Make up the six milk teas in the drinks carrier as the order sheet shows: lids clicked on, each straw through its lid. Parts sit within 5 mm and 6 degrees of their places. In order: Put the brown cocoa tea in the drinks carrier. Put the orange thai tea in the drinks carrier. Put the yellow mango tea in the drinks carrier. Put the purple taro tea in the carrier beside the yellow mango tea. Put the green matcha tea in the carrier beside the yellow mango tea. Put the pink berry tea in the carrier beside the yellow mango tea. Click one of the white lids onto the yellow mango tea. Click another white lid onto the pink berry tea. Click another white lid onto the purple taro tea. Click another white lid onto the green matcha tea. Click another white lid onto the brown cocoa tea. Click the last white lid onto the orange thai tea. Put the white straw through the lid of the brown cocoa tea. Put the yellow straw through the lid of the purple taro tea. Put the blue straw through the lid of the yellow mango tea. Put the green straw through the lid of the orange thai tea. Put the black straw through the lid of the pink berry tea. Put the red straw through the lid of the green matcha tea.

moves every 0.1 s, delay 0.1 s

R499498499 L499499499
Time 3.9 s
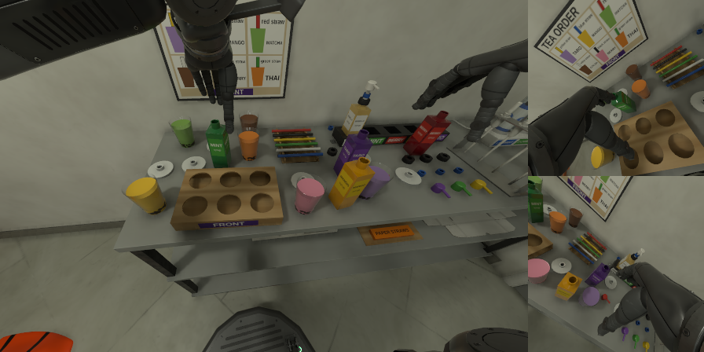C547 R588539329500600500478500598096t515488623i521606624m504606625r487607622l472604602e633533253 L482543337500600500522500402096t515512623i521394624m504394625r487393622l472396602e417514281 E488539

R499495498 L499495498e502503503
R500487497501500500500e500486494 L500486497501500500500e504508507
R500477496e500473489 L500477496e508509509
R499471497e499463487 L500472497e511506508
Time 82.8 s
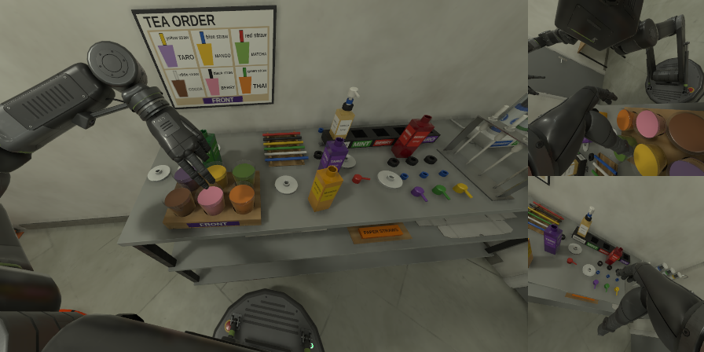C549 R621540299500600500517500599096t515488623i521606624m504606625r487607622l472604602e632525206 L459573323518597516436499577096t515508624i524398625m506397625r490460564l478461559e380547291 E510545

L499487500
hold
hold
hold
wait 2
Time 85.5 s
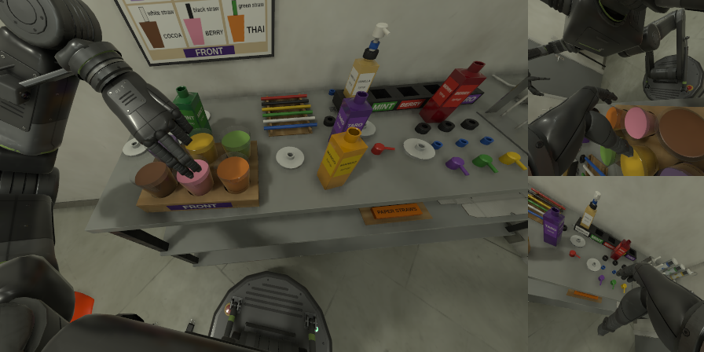C555 R619535285500600500517500599096t515488623i521606624m504606625r487607622l472604602e632529198 L456563309518597516436500576096t515508624i524398625m506397625r490460566l478461560e386564291 E510545

L499497510499496500500t500497500i500504500m500503500e499494500
L497492520498492500500t500492500i500510500m500509500e499488502
L494487533498487500500t500488500i500513500m500512500e502484506
L493485543497484501500t500489500i500512500m501512500e504481509
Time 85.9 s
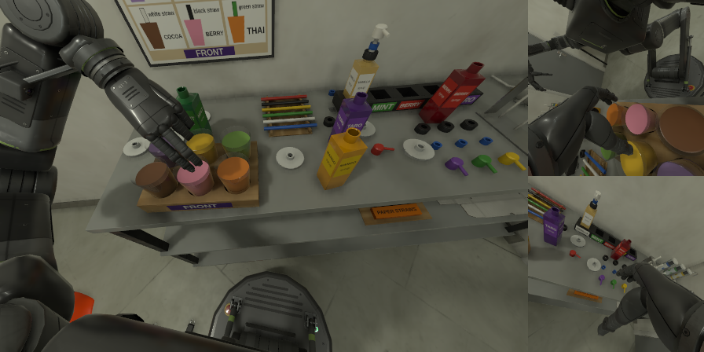C555 R619535286500600500517500599096t515488623i521606624m504606625r487607622l472604602e632529198 L455562313517597515432501573087t515504625i524403625m506401625r490460566l478461560e386562291 E510545

L492483549497482501500t500489500i500513500m501512500e509480512
L492482550497481501500t500488500i500513500m500512500e513484514
L492483550497481500500t500488500i500511500m500512500e516485516
L492485549497481501500t500490500i500505500m500507500
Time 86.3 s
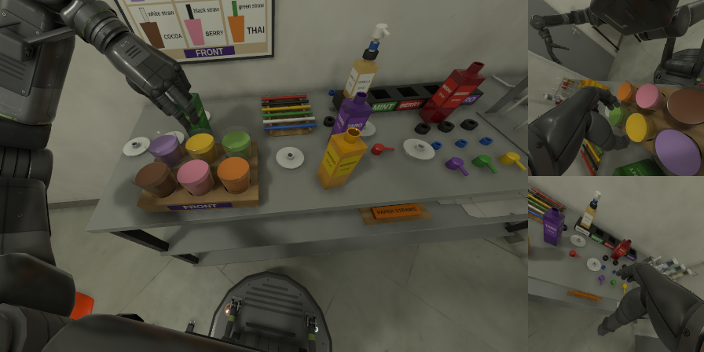C555 R619535286500600500517500599096t515488623i521606624m504606625r487607622l472604602e632529198 L452556332513598514416503554056t515490625i524420625m507417625r490460566l478461560e389555296 E510545

L492487549497481501500t500497500i500503500m500505500
L492490548497481501500t500498500m500503500
L492493547497481501500m500501500
L492497546498481501500i500502500m500501500r500500499l501500499
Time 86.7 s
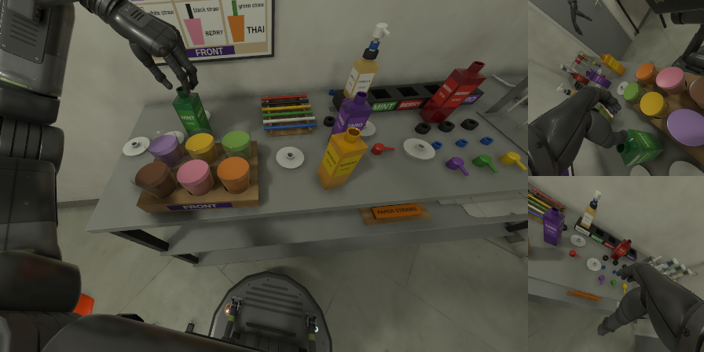C555 R619535286500600500517500599096t515488623i521606624m504606625r487607622l472604602e632529198 L449551352508599511405505530040t515482625i524427625m506426625r490460566l478461560e397549302 E510545

L492504543498481501500t500499500i500501500r500499500l501500500
L491511541497481501500t500498500m500501500r500500499l500500499
L490519538497481501500i500499500r500500501l500500501
L489527535498481501500
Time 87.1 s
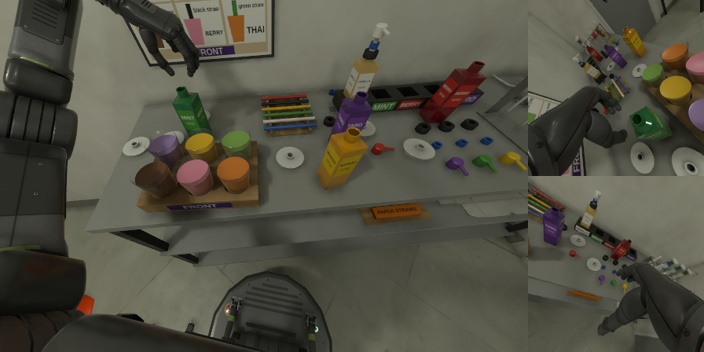C555 R619535285500600500517500599096t515488623i521606624m504606625r487607622l472604602e632529198 L445552370505600507400504503038t515480625i524428625m506427625r490460566l479461559e405544307 E510545

L487535530498481501500
L486541527497481501500
L486547522497481501500
L486550517497483501500
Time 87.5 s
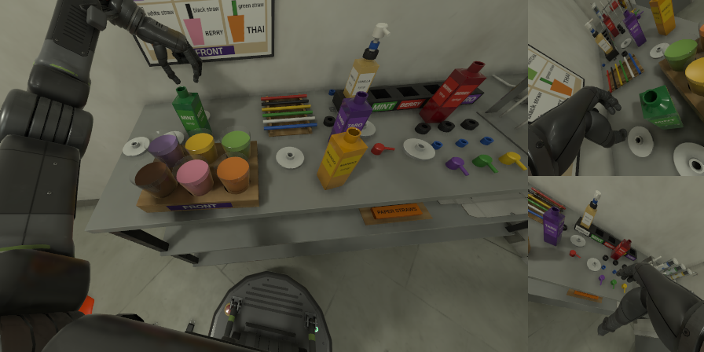C555 R619535285500600500517500599096t515488623i521606624m504606625r487607622l472604602e632529198 L440566383502600503403503477037t515479625i524427625m506427625r490460566l479461560e408546309 E510545

L487552512498486501500
L490550509499489501500
L494541505500493500500
L498529501
